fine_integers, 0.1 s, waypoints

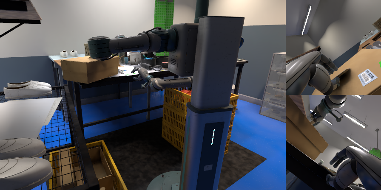R 459 254 806, 82 46 -34, 30 17 94, 28, tips 15 26 122, 24 69 123, 6 69 123, -9 31 79, -19 32 70. L 463 505 960, 42 50 -76, -50 -57 -65, 19, tips 16 -31 121, 24 -64 122, 6 -65 122, -8 -29 68, -18 -31 61. Camera -800 504 1083, 92 -23 -32, -24 -97 1
45879,25436,80553,10984,18883,13175,2809,1452,2616,12186,2373,6932,12257,643,6919,12300,-907,3125,7853,-1851,3207,7017,46349,50542,95953,-22979,8666,-3095,1874,1566,-3118,12057,2399,-6436,12237,588,-6549,12213,-786,-2877,6819,-1773,-3130,6137

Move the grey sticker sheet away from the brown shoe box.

45788,25412,80555,10984,18883,13176,2820,1461,2595,12189,2371,6937,12256,640,6881,12298,-913,3111,7806,-1725,3195,6932,46280,50519,95913,-22973,8660,-3114,2851,1474,-2519,12175,2366,-6971,12286,587,-7018,12268,-887,-3071,7397,-1721,-3121,6590
